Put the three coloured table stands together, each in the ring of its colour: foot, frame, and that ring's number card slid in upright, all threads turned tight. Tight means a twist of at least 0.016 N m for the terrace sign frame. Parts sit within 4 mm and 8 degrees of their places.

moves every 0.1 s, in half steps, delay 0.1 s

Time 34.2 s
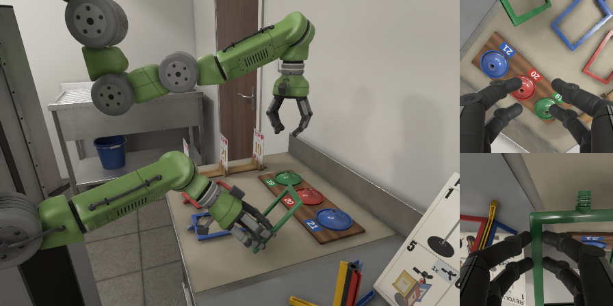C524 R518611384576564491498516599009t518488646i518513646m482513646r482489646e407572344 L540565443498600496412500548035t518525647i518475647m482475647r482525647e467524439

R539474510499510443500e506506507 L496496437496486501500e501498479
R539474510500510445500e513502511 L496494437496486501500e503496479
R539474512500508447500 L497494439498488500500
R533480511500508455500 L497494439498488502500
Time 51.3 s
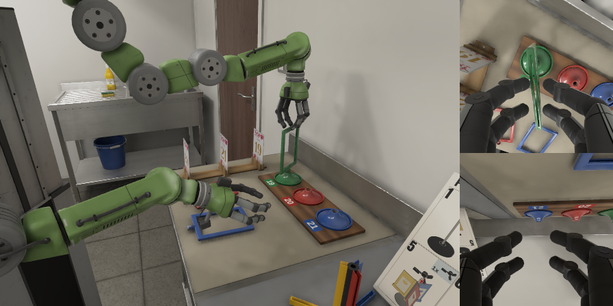C524 R517605407587541528470500595033t518476646i518525646m482524647r482475646e402575341 L553578491500600500569500428014t518514647i518485647m482484646r482516646e482524461

L495502497500504500500t500495500i500505500m500504500r500496500
L498498498500508498500i500500499m500504500r500495500
L498498498500512498500t500500499i500499499m500504500
L498498498500520500500t500498499i500503499m500501500r500499500
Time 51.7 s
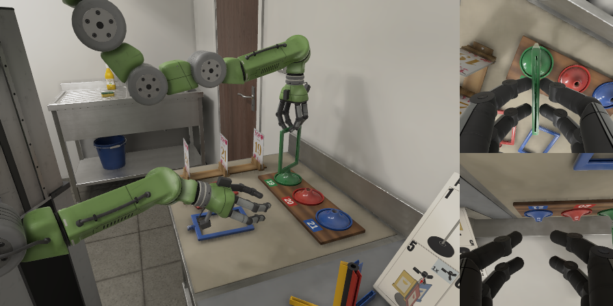C524 R517605407587541528470500595033t518476646i518525646m482524647r482475646e402575341 L553580491500600500567500425007t518510647i518487647m482488646r482511647e482526461

L498498498500534500500t500490496i500516494m500511495r500489495
L498498498500554500500t500482491i500527487m500523488r500477487
L498500498500574500500t500477487i500533481m500530482r500469481
L497500497500594500500r500471482e502520502
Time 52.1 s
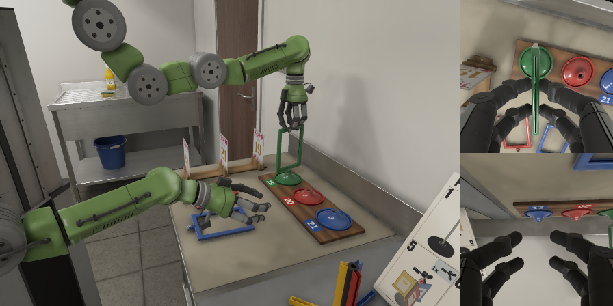C524 R517605407587541528470500595033t518476646i518525646m482524647r482475646e402575341 L553580491500600500545500411004t518508646i518489646m482489646r482510646e482527461

Re502502502 L495500497500608500500r500471483
L496502499500616500500
Re502494502 L498502498500618500500e505524503
L498504498500616500500
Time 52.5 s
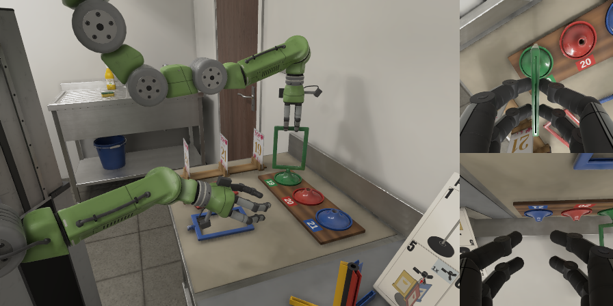C524 R517605407587541528470500595033t518476646i518525646m482524647r482475646e402575341 L553580491500600500471500404003t518508646i518489646m482490645r482509645e483531461

L498504498498616500500
L498504498498618500500
L497504497500618500500
Re500498502 L497504497500616500500e506524501
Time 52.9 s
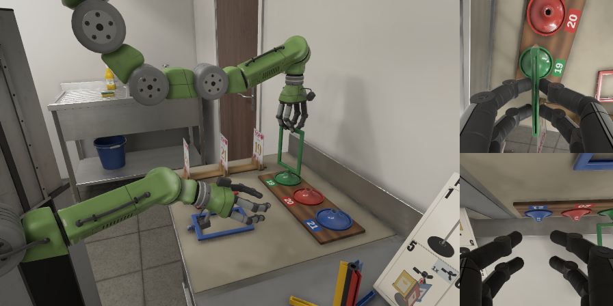C524 R517605407587541528470500595033t518476646i518525646m482524647r482475646e402575341 L553580491500600500408500461003t518508646i518489646m482490645r482509645e484535462

L497504497500616500500
R498500498 L498504498500616500500
L498504498500618500500
L497504497500618500500
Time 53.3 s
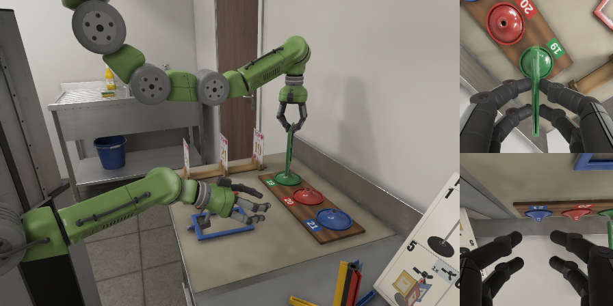C524 R517605407587541528470500595033t518476646i518525646m482524647r482475646e402574341 L553580491500600500411500545003t518508646i518489646m482490645r482509645e484539462

L497504497500616502500
L497504497500616502500
L497504497500618500500
L497504497500618500500
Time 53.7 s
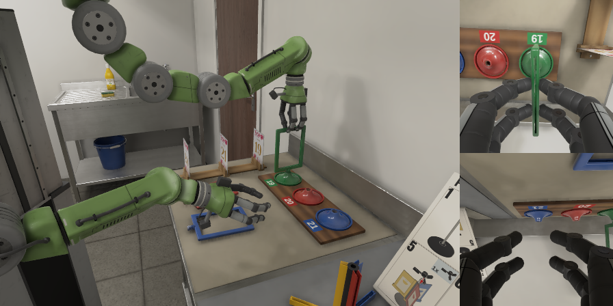C524 R517605407587541528470500595033t518476646i518525646m482524647r482475646e402574341 L553581491500600500466500594003t518508646i518489646m482490645r482509645e485541462

L497504497500616500500
L495504497500616500500
L495504497500618500500
L495504497498618500500e500502502
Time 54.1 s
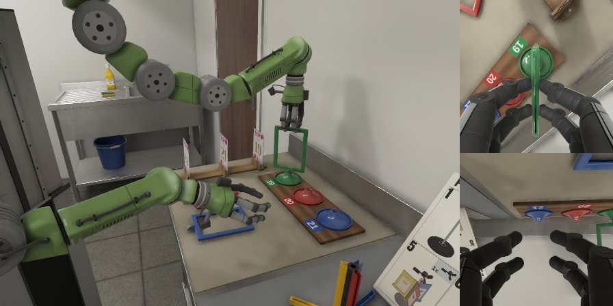C524 R517605407587541528470500595033t518476646i518525646m482524647r482475646e402574341 L553581491500600500559500581003t518508646i518489646m482490645r482509645e486543462

L495504497498616500500
L496504499500616500500
L496504499500614500500
L496504499500598500500
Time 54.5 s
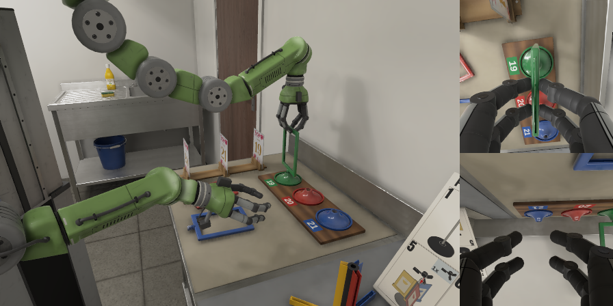C524 R517605407587541528470500595033t518476646i518525646m482524647r482475646e402574341 L553581491500600500600500507003t518508646i518489646m482490645r482509645e486544463

L496504499500576500500
L496502499500544500500
hold
hold
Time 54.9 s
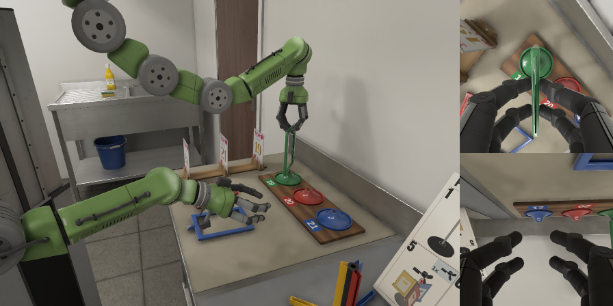C524 R517605407587541528470500595033t518476646i518525646m482524647r482475646e402574341 L553581491500600500589500454003t518508646i518489646m482490645r482509645e486545463

hold
Lt500489495i500517492m500515493r500485493
Lt500499500i500501500m500501500r500499500
L496500499t500501500i500499500m500499500r500501500
L496498499t500501500i500499500m500499500r500501500
L496490499500494500500t500502499i500499499m500499499r500501499
L496480499500486500500t500502500i500498500m500498500r500502500
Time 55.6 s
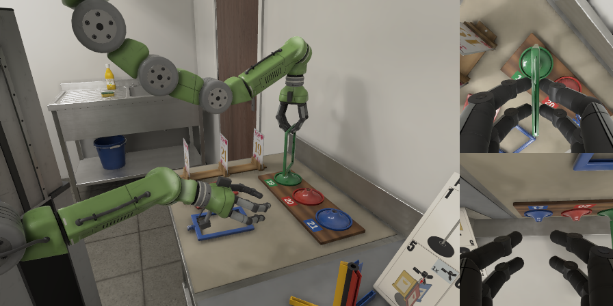C524 R517605407587541528470500595033t518476646i518525646m482524647r482475646e402574341 L553581491500600500587500451007t518510647i518487647m482488646r482511646e486545463

L497468497500466500500t500510500i500491500m500491500r500509500
L497462497500442500500t500512500i500489500m500488501r500512501
L495474497500416500500t500510500i500492500m500491501
L495488497500396500500
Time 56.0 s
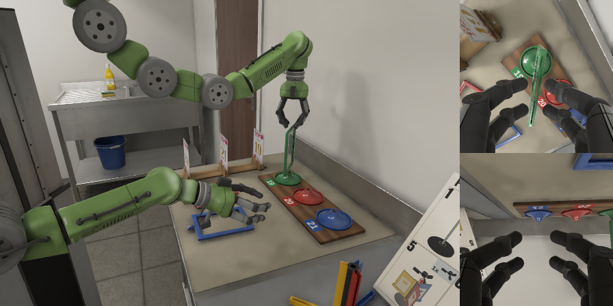C524 R517605407587541528470500595033t518476646i518525646m482524647r482475646e402574341 L553576491500600500597500474024t518519647i518480647m482480646r482518646e487541463

L496498499500388500500
L498498498500388500500
L498498498500388500500
L498498498500388500500
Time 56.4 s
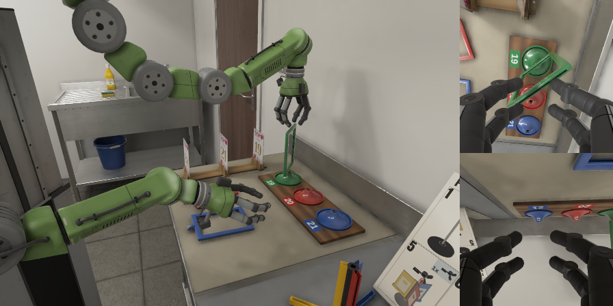C524 R517605407587541528470500595033t518476646i518525646m482524647r482475646e402574341 L553574491500600500586500551032t518524647i518476647m482476647r482524646e485537463

L498496498500388500500
L495498497500388500500
L495498497500388500500
R496500499500500502500 L498498498500388500500
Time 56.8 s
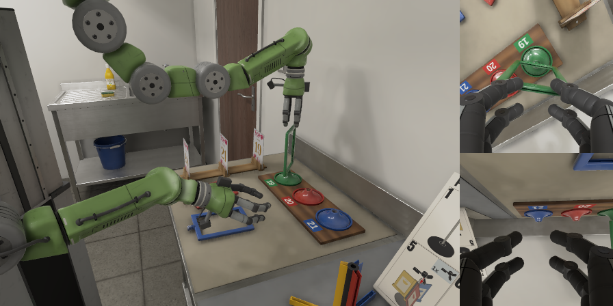C524 R517605407587541528470500595033t518476646i518525646m482524647r482475646e402574341 L553575491500600500519500598032t518524647i518476647m482476647r482524646e484533462

R490502500498500509500e502502502 L498498498500388500500e493446497
R484508502495500515500 L498496498500388500500
R477512505491500525500e505500503 L496496499500388500500e498472498
R468518505489500533500e508504506 L495500497500388500500e502496500
